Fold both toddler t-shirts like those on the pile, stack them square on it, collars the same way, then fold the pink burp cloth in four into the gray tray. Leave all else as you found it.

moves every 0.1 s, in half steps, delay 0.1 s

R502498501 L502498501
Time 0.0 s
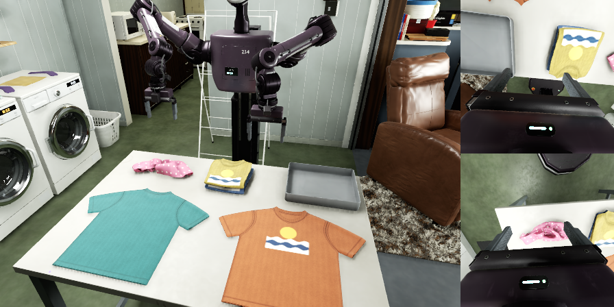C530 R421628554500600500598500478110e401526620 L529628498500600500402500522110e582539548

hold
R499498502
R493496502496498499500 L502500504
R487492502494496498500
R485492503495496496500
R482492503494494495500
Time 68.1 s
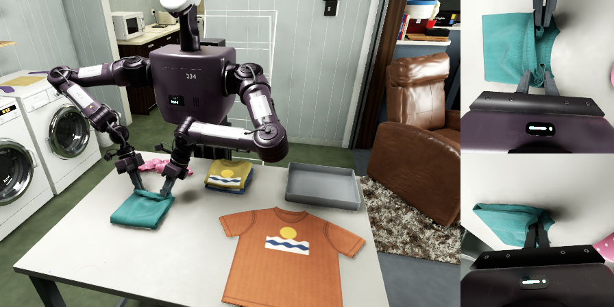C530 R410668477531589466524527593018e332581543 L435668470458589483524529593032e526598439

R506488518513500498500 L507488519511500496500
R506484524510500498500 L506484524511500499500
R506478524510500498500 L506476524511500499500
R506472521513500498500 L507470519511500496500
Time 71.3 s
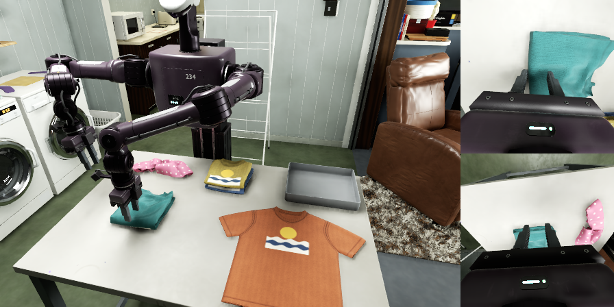C530 R371638474518598495525500597032e332568545 L414667437500600507524493597041e483571441

R492494503e502484494 L503512497
hold
hold
hold
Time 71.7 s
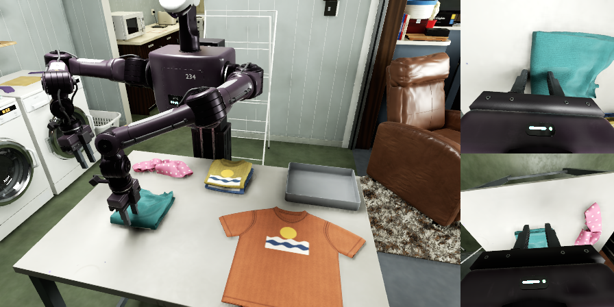C530 R371638474517598496525500597032e332566545 L414668437501600507525493597041e481572442

L502500501
L502508501
L503516503
L503520503
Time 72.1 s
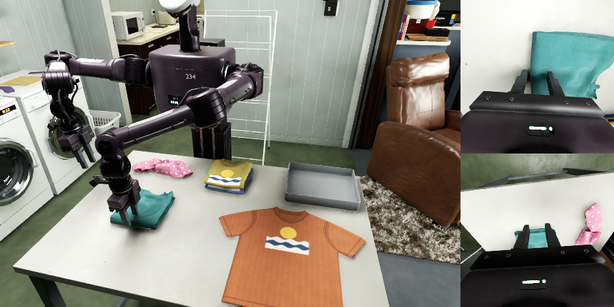C530 R371638474517598496525500597032e332566545 L413670437501600507525493597041e481573442

L502518501
L502512501500500500500
L503506503
L503504503
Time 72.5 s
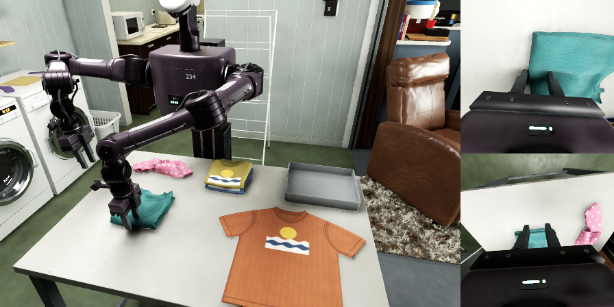C530 R371638474517598496525500597032e332566545 L413673437502600507525493597041e480575442

L503504500
L503504500
L503504503
hold
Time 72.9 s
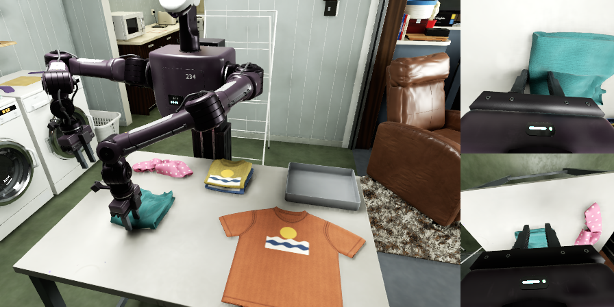C530 R371638474517598496525500597032e332566545 L413674437502600507525493597041e480575442

hold
L503502500
L502504501500500500495
L503502503
hold
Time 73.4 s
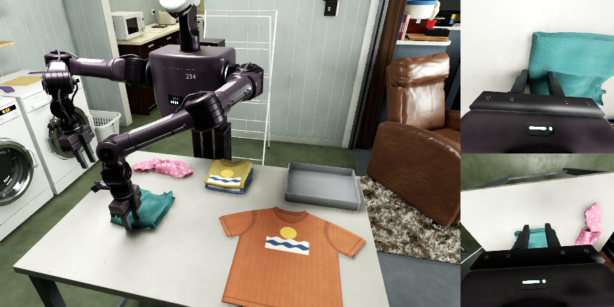C530 R371638474517598496525500597032e332566545 L413674437502600507525492597038e480575443

hold
L503502500499500502495
hold
L504504498498498499495
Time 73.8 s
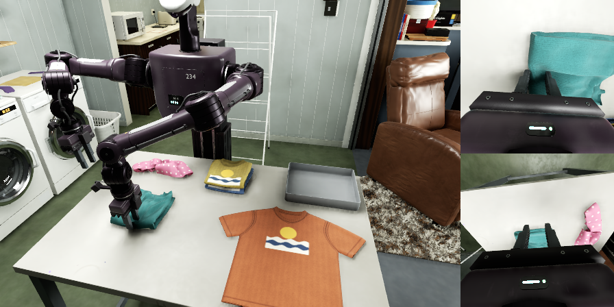C530 R371638474517598496525500597032e332566545 L413674438501600508525492597032e480575442

hold
L503502500499500502495
hold
L503504497499500502495
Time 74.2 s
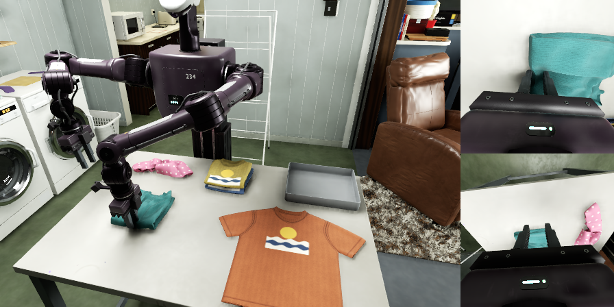C530 R371638474517598496525500597032e332566545 L413674438501600507525492597023e480575442

hold
L503504500498500499495
hold
L503502500499500502496
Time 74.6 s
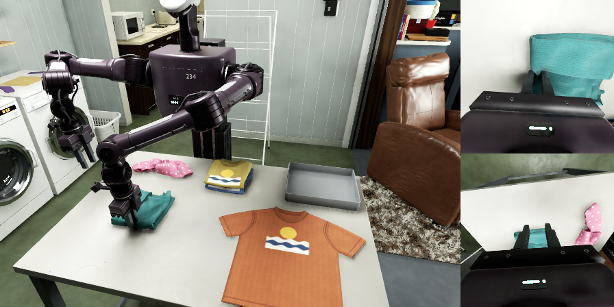C530 R371638474517598496525500597032e332566545 L413674437502600507525492597014e480576443

L503504500499500502500
L504504501500500500497
hold
L503504500497500500497
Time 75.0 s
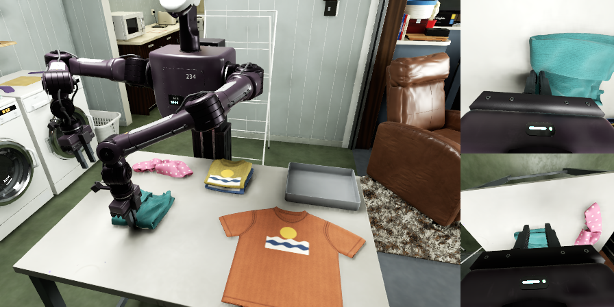C530 R371638474517598496525500597032e332566545 L413674437502600508525492597007e480576442

hold
L503504500500500500500
L503506500
hold
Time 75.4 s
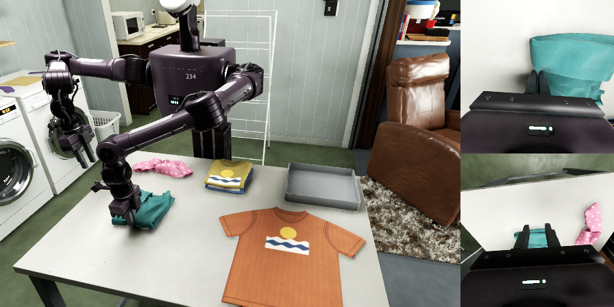C530 R371638474517598496525500597032e332566545 L413674437502600507525492597004e480576443

L504504501499500502505
hold
hold
hold
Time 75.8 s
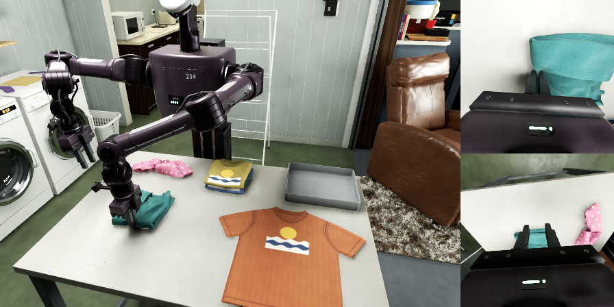C530 R371638474517598496525500597032e332566545 L413674437501600507525493597004e480576442

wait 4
L502498501
L503494503
L505490504
L506482505498498499500
L505474507
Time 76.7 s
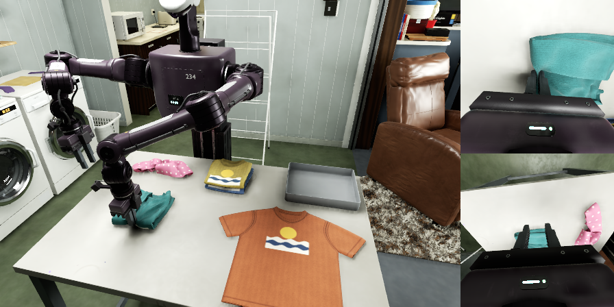C530 R371638474517598496525500597032e332566545 L414672438502600507524493597004e481574442

L503468508499500502500
L505466512
L505462512e502470501
L507460514498500499500e500460503
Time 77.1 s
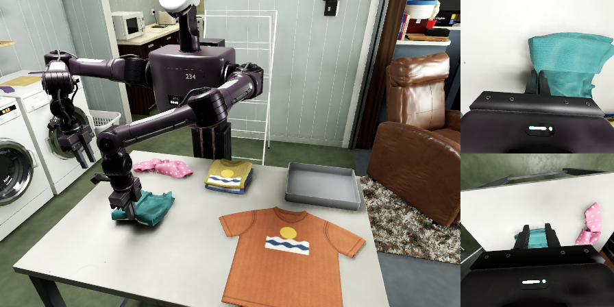C530 R371638474517598496525500597032e332566545 L414665440501600506524494597004e483569441

L507458517e503462503
L507456519497500500500e502464504
L507456519e502458507
L509456521e506462505
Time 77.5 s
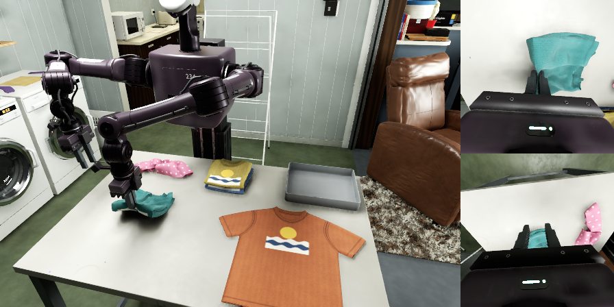C530 R371638474517598496525500597032e332566545 L415657443501600504524496597004e484560442

L509454521e507470504
L507452522499500502500e508464507
L509454523e504458511
L509454523e502460513
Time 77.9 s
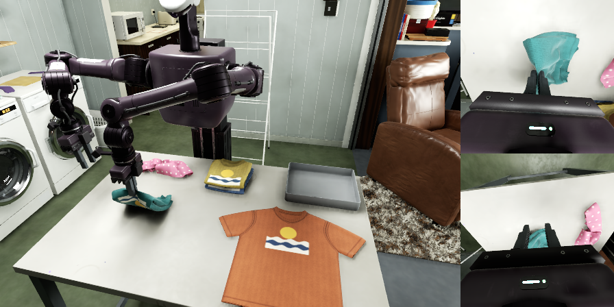C530 R371638474517598496525500597032e332566545 L416647447501600503524497597004e487552443

L509454523498500499500e504460514
L509454523e504458517
L507456522e505464515
L507458519499500502500
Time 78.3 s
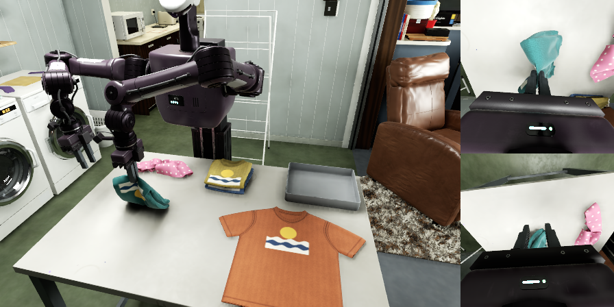C530 R371638474517598496525500597032e332566545 L417637452501600502524498597004e488543446

L507460517
L507460517e504472514
L508462515498500499500e502462523
L507464514e501468520
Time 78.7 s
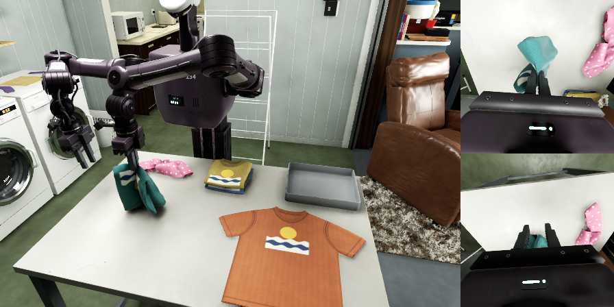C530 R371638474517598496525500597032e332566545 L418628456501600501524499597004e490536449

L504470511e502480513
L503472508499500502500
L503476505
L503480505
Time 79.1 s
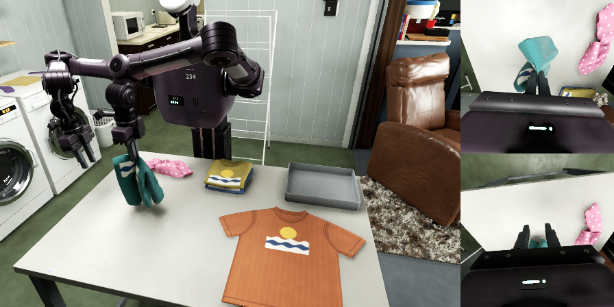C530 R371638474517598496525500597032e332566545 L419621458500600500524500597004e492532452

L505488504
hold
hold
hold
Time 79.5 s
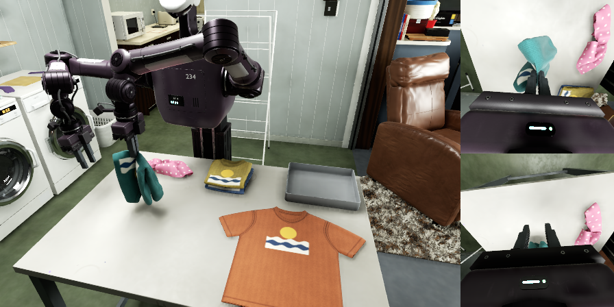C530 R371638474517598496525500597032e332566545 L419620458501600500524500597004e492532452

hold
hold
hold
hold
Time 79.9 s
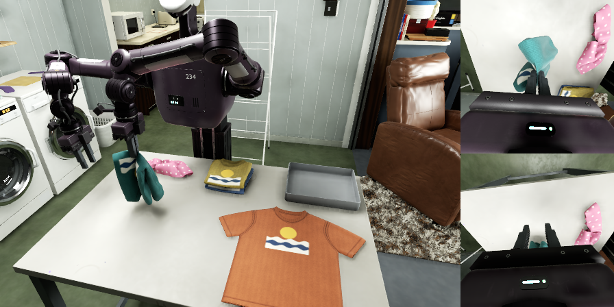C530 R371638474517598496525500597032e332566545 L419620458501600500524500597004e492532452

hold
hold
hold
hold
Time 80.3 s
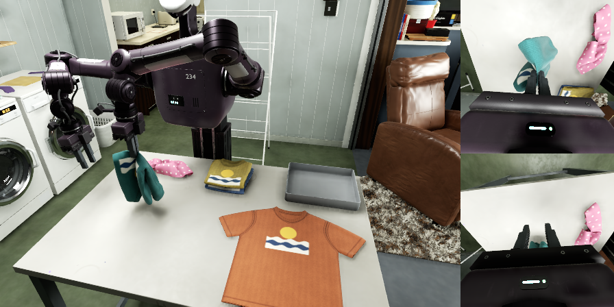C530 R371638474517598496525500597032e332566545 L419620458501600500524500597004e492532452

hold
hold
hold
hold
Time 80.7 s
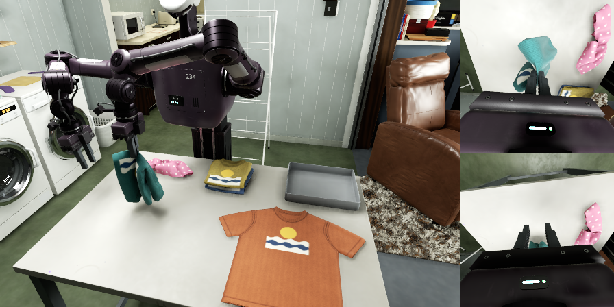C530 R371638474517598496525500597032e332566545 L419620458501600500524500597004e492532452

hold
hold
L503498503499510502500
L503498503499522502500
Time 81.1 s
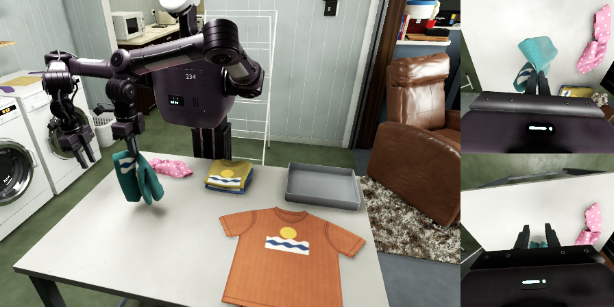C530 R371638474517598496525500597032e332566545 L419620458500600500525500597004e492531452

L506496502500528500500
L507494504502528501500
L507494504502528501500
L509494505500530500500
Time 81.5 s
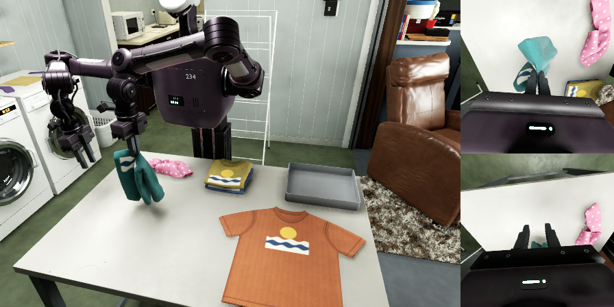C530 R371638474517598496525500597032e332566545 L420619458500600500544500590004e493530452

L512492508501530498500
L513492509503530500500
L513492509503532503500e510488506
L515490507503532503500
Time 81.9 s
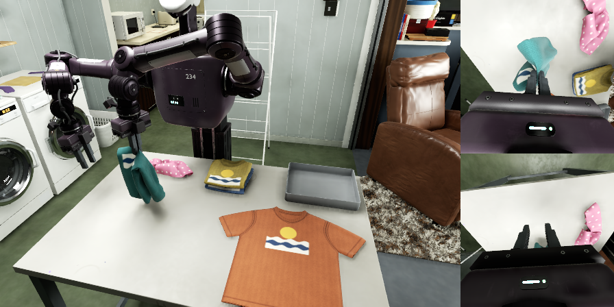C530 R371638474517598496525500597032e332566545 L422618460500600502564499577004e496528454

L516488509503532500500
L515490510503532500500
L515490510504534501500
L518490510503534503500
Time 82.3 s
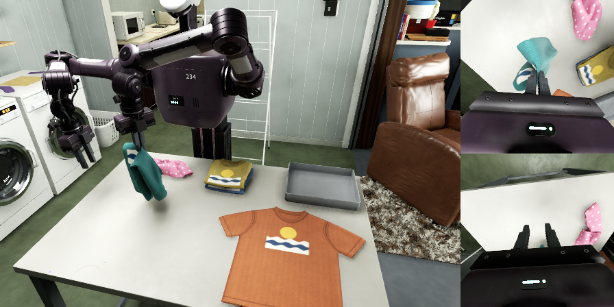C530 R371638474517598496525500597032e332566545 L424616461500600504581497559004e499525455

L519490511503534503500
L521490513504534501500
L519490511504534501500
L519492511503534503500
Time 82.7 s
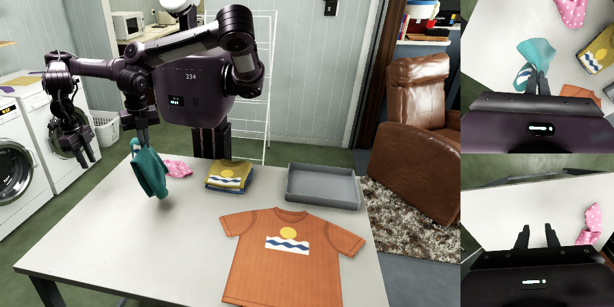C530 R371638474517598496525500597032e332566545 L428614464500600507593497535004e503524455

L521494513503534503500e518488507
L521492513505536504500
L521494513506536502500
L524496512506534502500
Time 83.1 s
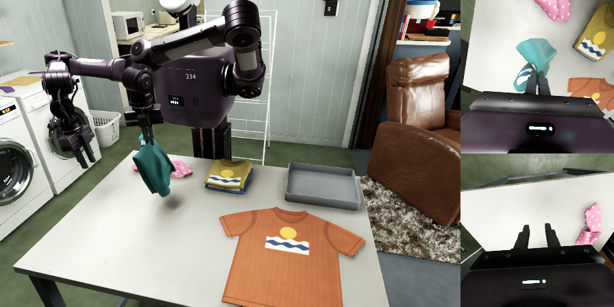C530 R371638474517598496525500597032e332566545 L432613466500600510600499509004e507522456

L522496511505534504500
L521496513505536504500
L522496514505536504500
L522498514503536505500
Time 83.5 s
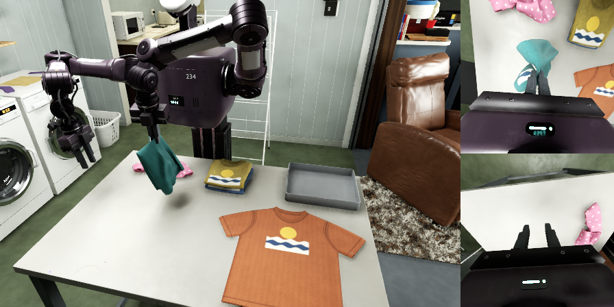C530 R371638474517598496525500597032e332566545 L437612469501599514598502479004e511521457

L521498513503534505500
L521500513506534505500e515494507
L521500513506534505500
L522498514505534507500
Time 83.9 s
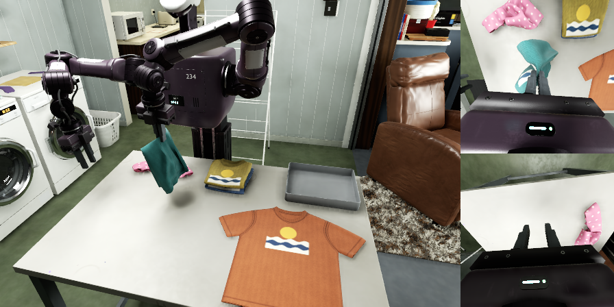C530 R371638474517598496525500597032e332566545 L440612471501599517590506457004e516520458

L521498513503534505500
L521498513503534505500
L519498511505534507500
L519498511505534507500
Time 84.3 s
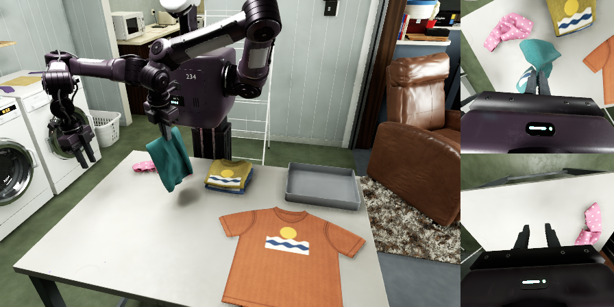C530 R371638474517598496525500597032e332566545 L445612474501598520573513433004e520519459

L519498511505534507500
L519500511505534507500
L518500510505532507500
L516498509503532508500
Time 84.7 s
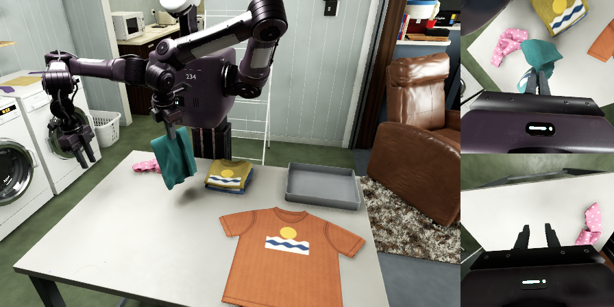C530 R371638474517598496525500597032e332566545 L448612476502597523553519417004e523519459

L515498510502532507500e508492509
L513498509502530507500e505492510
L512498508503530508500e508496507
L513500506503530508500
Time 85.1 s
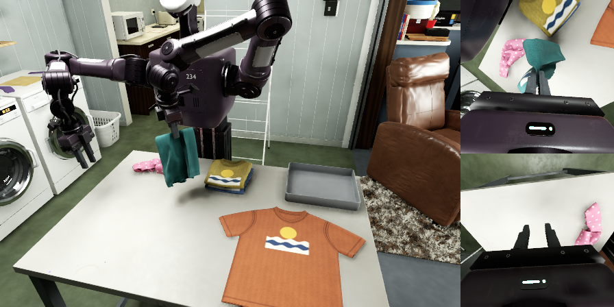C530 R371638474517598496525500597032e332566545 L450612477502597524534522408004e526518461

L513500506502530507500
L510498506502528507500
L508498507502528507500
L507498504502528507500
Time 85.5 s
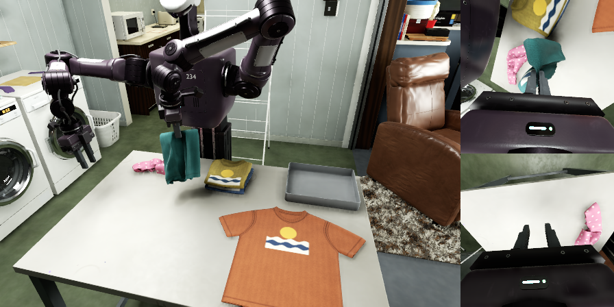C530 R371638474517598496525500597032e332566545 L452612478502597526511525404004e527517462

L506500502502526507500
L505500504502524507500
hold
L504498501499504502500
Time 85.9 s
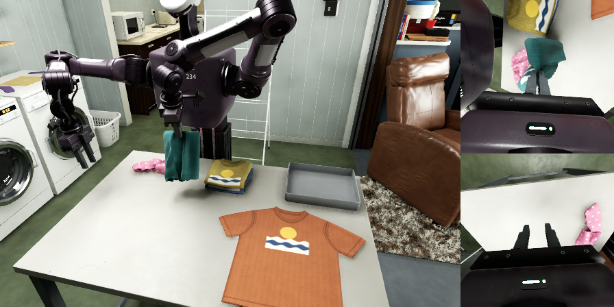C530 R371638474517598496525500597032e332566545 L453612479502596527492527404004e528517463

hold
hold
hold
hold
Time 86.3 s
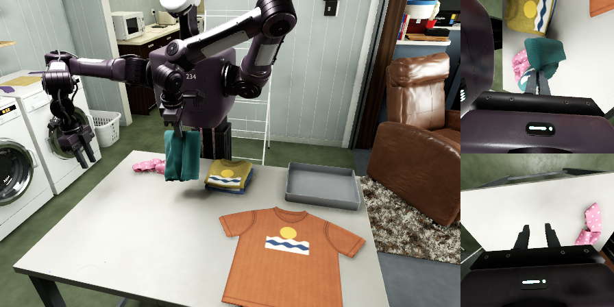C530 R371638474517598496525500597032e332566545 L453612479502597526491526404004e528517463

hold
hold
hold
hold
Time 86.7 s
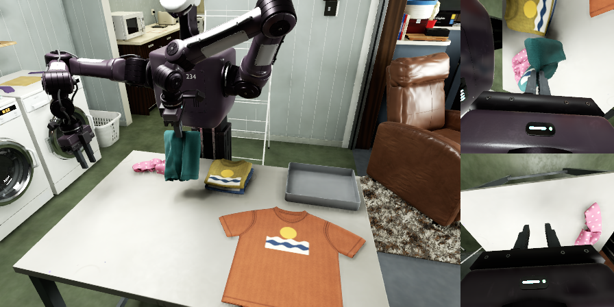C530 R371638474517598496525500597032e332566545 L453612479502597526491526404004e528517463

hold
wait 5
B495503498
B485507496
B474513493
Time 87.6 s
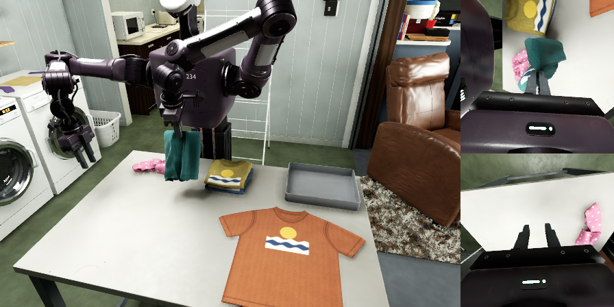C530 R371638475517598496526499597032e334566548 L453612479503596526491526404004e529517465

B464518490
B456522487
L505498504 B450525486
R500500500 B446527485
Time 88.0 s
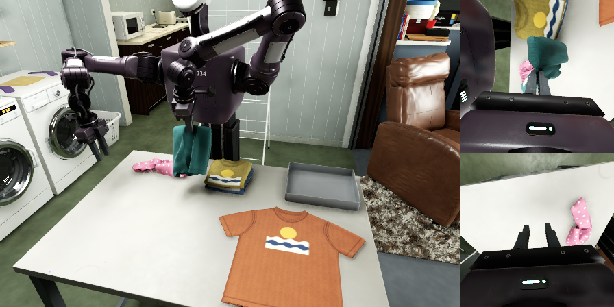C530 R383638492517598495529500596032e349566567 L465612494503597526488526404004e542517477

B444529484
B443529483
B445528483
B448526485
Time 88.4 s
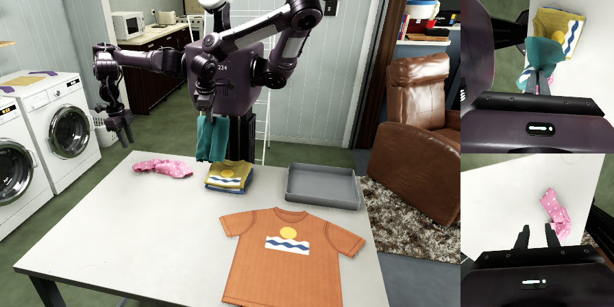C530 R400638516516598494534500594032e370566593 L482612514504597526483526405004e557517493

B453524487
B460520488
B469516490
B478511494
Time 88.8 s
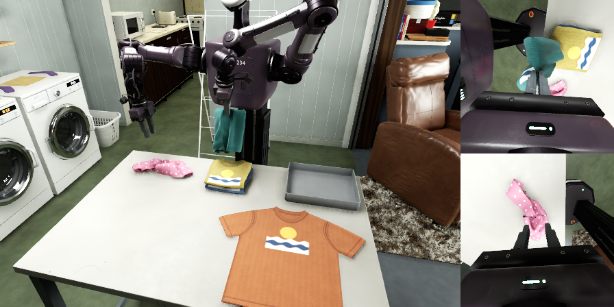C530 R416638536516599494538500593032e386566610 L498612530505597525479526406004e569517504

B488506497
hold
hold
hold
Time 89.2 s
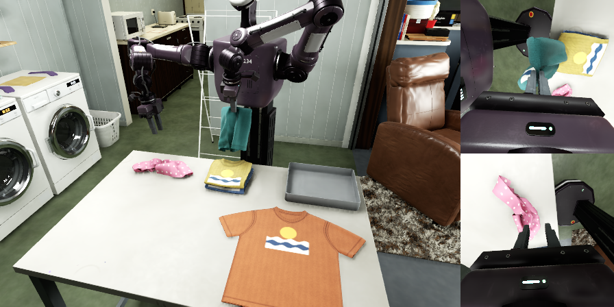C530 R418638538516598494538500592032e389566613 L500612531506597526478526406004e571517506

hold
hold
hold
hold
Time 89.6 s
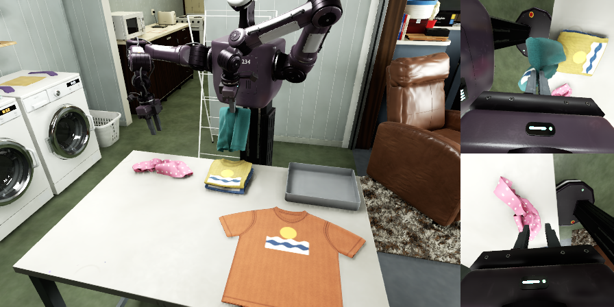C530 R418638538516598494538500592032e389566613 L500612532506597525478526406004e572517506

hold
hold
hold
hold
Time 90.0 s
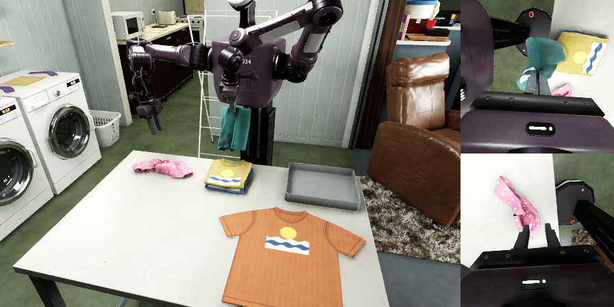C530 R418638538516598494538500592032e389566613 L500612532506597526478526406004e572517506

hold
L507512517503500500500
L509524529508500499500
L508528531511502499500
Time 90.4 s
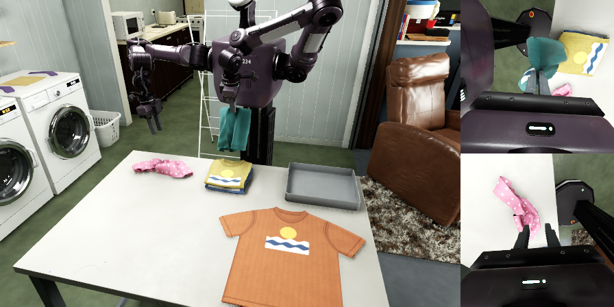C530 R418638538516598494538500592032e389566613 L501615535506596528479529407004e571519504

L507526525510502498500
L507526519510500498500
L507524517510500498500
L506522511510502498500
